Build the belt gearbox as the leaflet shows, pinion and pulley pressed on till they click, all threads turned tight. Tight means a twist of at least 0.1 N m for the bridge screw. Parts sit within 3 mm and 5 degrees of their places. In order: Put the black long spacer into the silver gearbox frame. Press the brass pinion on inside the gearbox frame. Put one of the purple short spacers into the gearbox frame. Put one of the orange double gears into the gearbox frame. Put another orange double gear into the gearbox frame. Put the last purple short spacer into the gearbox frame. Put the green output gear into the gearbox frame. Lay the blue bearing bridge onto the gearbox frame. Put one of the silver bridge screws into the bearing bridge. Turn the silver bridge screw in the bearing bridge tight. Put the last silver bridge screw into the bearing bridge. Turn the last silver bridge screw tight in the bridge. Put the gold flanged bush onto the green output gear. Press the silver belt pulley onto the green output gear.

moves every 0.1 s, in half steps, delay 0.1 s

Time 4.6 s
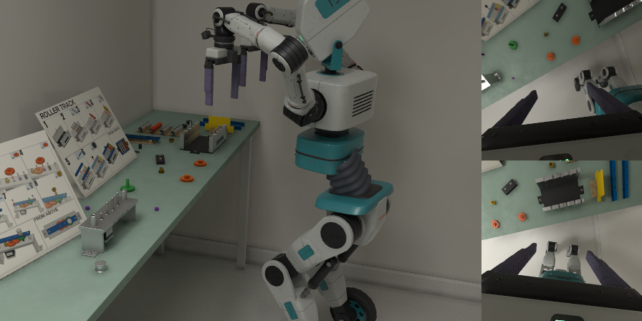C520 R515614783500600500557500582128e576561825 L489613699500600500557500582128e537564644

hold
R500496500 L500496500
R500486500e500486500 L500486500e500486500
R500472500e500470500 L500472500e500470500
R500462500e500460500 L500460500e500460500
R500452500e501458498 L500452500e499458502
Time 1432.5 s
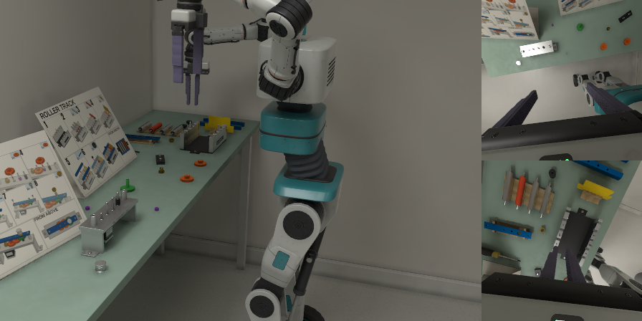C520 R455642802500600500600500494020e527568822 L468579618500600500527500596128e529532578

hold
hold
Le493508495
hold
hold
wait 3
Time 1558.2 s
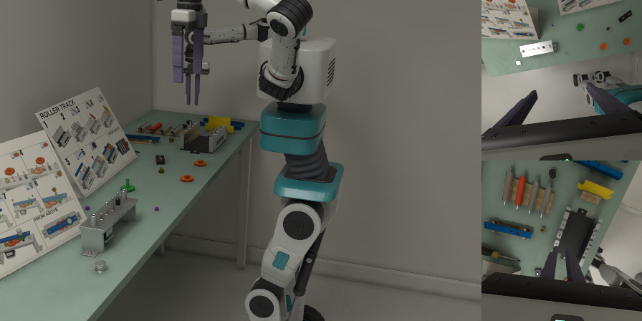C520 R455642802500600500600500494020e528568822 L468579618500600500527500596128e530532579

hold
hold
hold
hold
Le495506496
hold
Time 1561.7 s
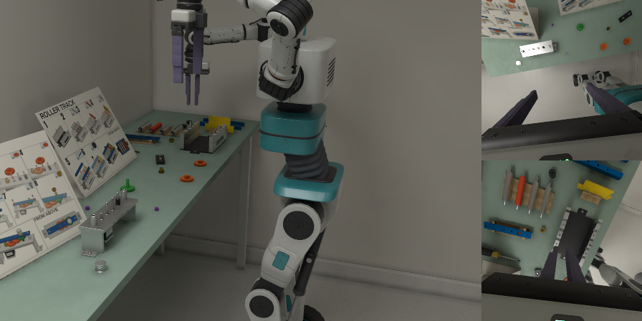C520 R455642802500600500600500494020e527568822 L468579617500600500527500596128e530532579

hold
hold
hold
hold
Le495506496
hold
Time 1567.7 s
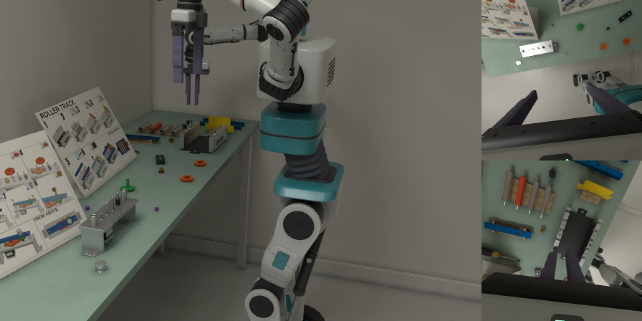C520 R455642802500600500600500494020e528568822 L468579618500600500527500596128e528534577

Le527470525
Le525472525
hold
hold
hold
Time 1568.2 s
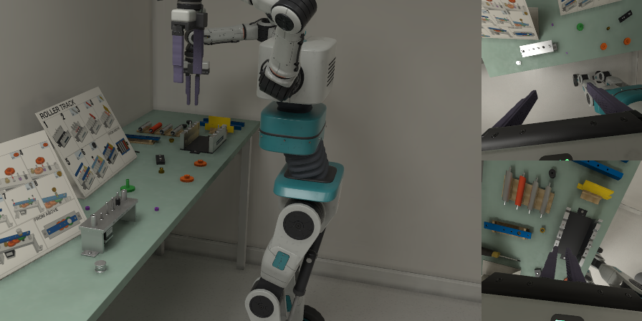C520 R455642802500600500600500494020e528568822 L469578618500600500527500596128e532529581

hold
hold
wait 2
Le492508493
hold
hold
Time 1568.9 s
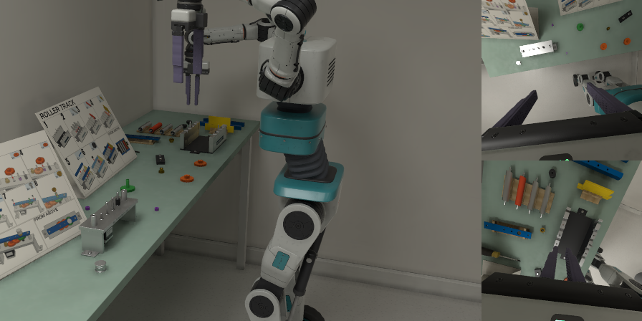C520 R455642802500600500600500494020e527568822 L469579618500600500527500596128e531530581

hold
hold
hold
Le496506494
hold
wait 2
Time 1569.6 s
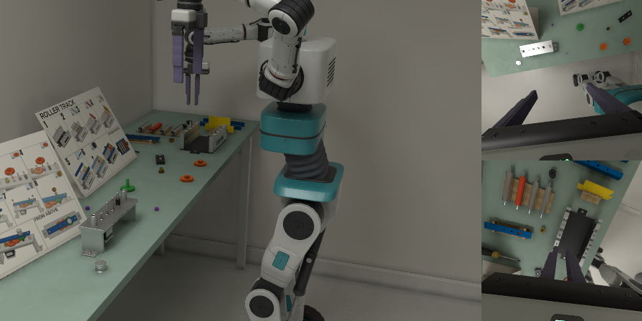C520 R455642802500600500600500494020e528568822 L469579618500600500527500596128e530531580

Le494508493
hold
hold
hold
hold
Le493506495
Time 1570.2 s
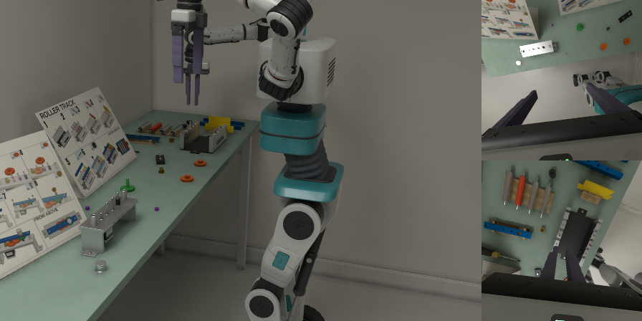C520 R455642802500600500600500494020e527568822 L468579618500600500527500596128e530532579

hold
hold
hold
hold
Le494506493
hold
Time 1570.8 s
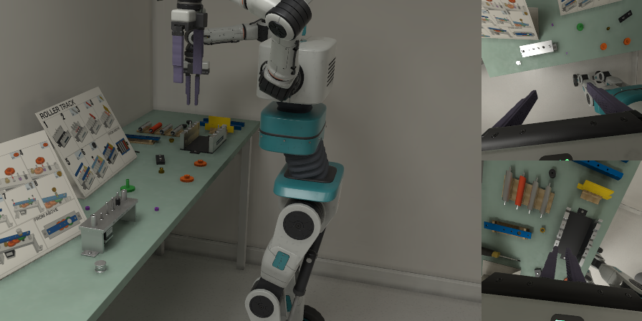C520 R455642802500600500600500494020e528568822 L469579618500600500527500596128e529533578

hold
hold
hold
hold
Le509490510
Le522476521
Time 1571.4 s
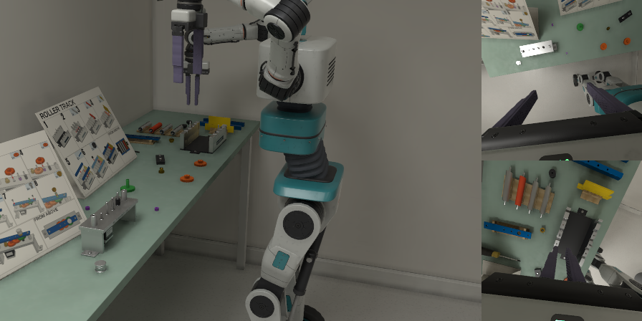C520 R455642802500600500600500494020e527568822 L469579618500600500527500596128e528534577

Le523474524
hold
hold
hold
hold
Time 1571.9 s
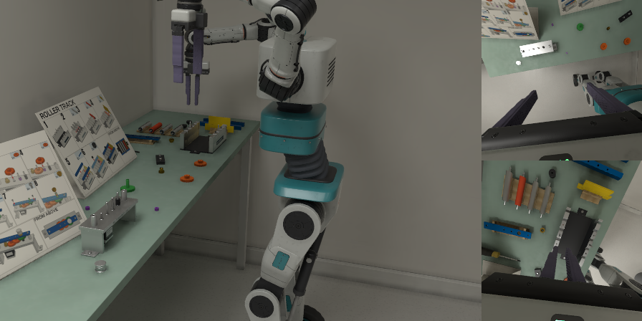C520 R455642802500600500600500494020e528568822 L468579618500600500527500596128e532530581

hold
Le494506493
hold
hold
hold
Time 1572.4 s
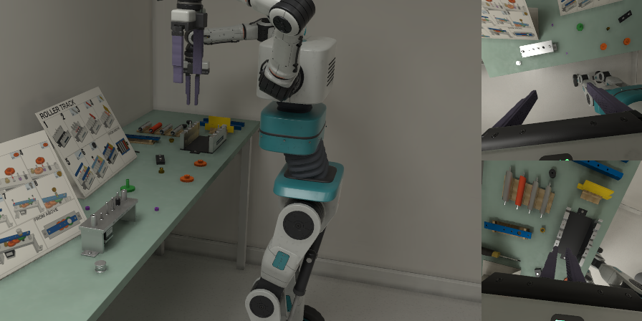C520 R455642802500600500600500494020e527568822 L468579618500600500527500596128e531530580

hold
hold
Le495506496
hold
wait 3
Le494506493
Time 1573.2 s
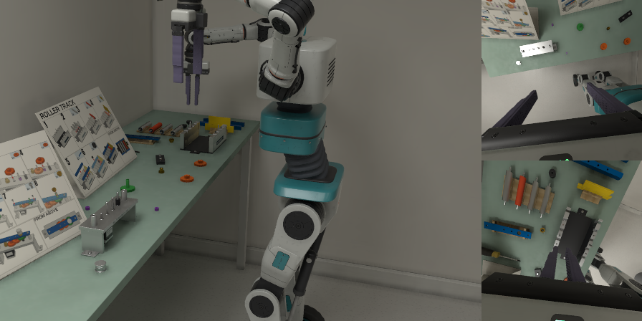C520 R455642802500600500600500494020e528568822 L469579618500600500527500596128e530531580

hold
hold
Le495506496
hold
hold
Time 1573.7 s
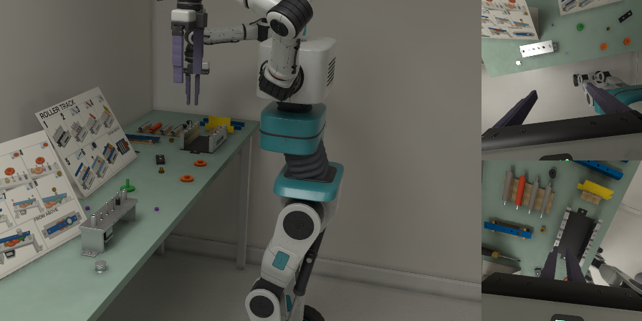C520 R455643802500600500600500494020e527568822 L469579618500600500527500596128e529532579

hold
hold
hold
Le493506495
hold
hold
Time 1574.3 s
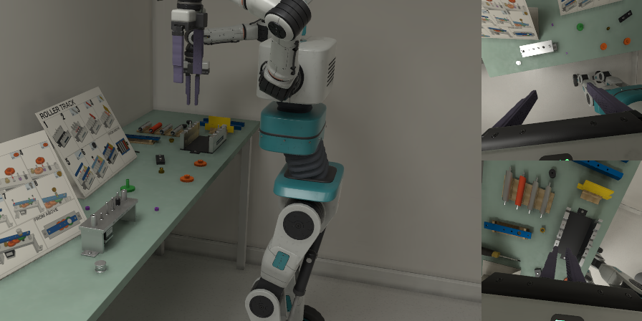C520 R455642802500600500600500494020e528568822 L469579618500600500527500596128e529533578

hold
hold
hold
Le495506496
hold
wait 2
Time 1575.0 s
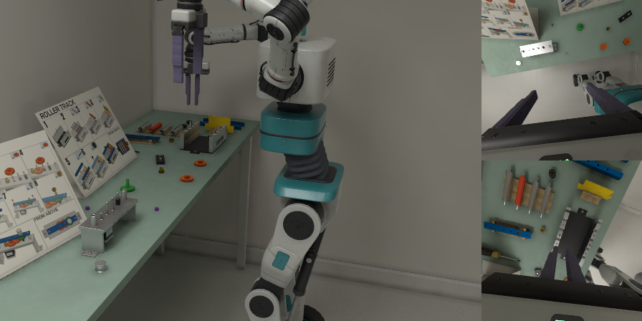C520 R455643802500600500600500494020e528568822 L468579618500600500527500596128e528534577

hold
Le505494504
Le516480515
Le525470525
Le522476521
hold
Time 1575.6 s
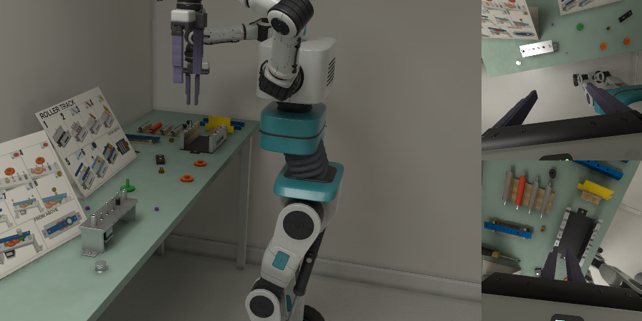C520 R455642802500600500600500494020e527568822 L468579618500600500527500596128e531530580

hold
hold
hold
hold
Le492508493
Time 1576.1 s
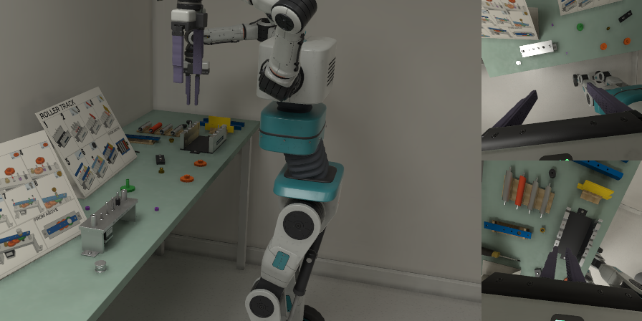C520 R455642802500600500600500494020e527568822 L469579618500600500527500596128e532529581

hold
hold
hold
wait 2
Le492508493
hold
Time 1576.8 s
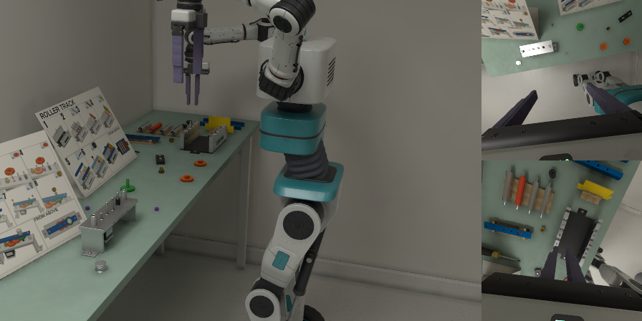C520 R455642802500600500600500494020e527568822 L468579618500600500527500596128e531530580

hold
hold
hold
Le495506496
hold
hold
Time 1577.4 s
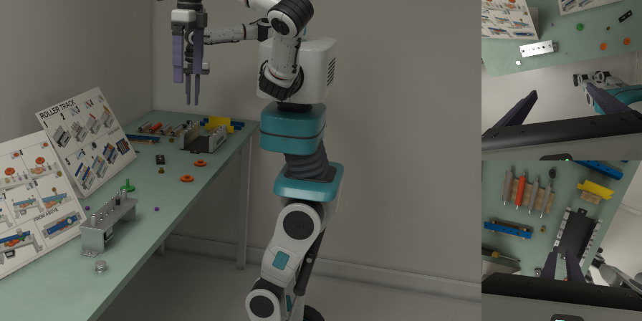C520 R455643802500600500600500494020e527568822 L469579618500600500527500596128e530532579

hold
Le495504496
hold
Le493508495
hold
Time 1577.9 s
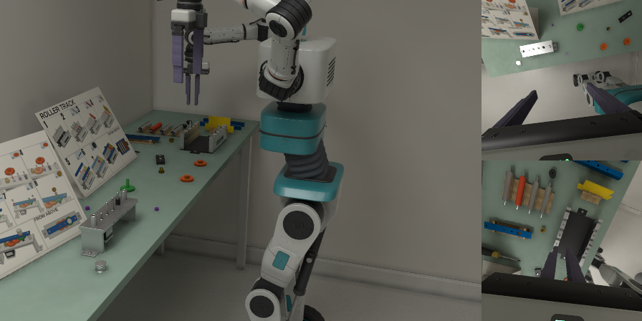C520 R455642802500600500600500494020e527568822 L468579617500600500527500596128e529533578

hold
hold
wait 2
Le495504496
hold
hold
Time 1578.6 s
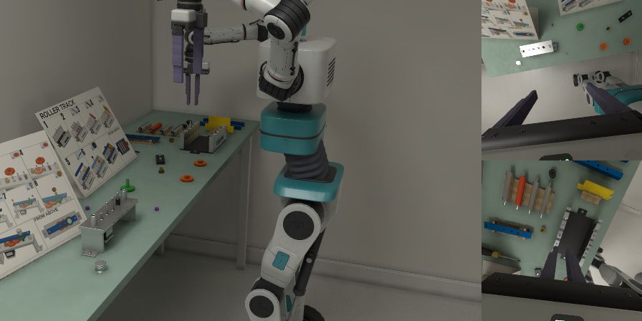C520 R455642802500600500600500494020e528568822 L468578618500600500527500596128e528534578

hold
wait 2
Le514484514
Le527470525
Le524474522
hold
